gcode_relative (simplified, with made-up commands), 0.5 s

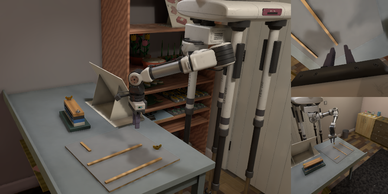R 622 110 115, 0 0 -100, -18 -98 0, 28. Base. Camera 1135 1133 677, -45 -82 -35, -88 47 3

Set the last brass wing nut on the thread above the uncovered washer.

G91 G1 X-62.4 Y63.9 Z-46.5 A-0.1 B-0.2 C1.2 S28.2
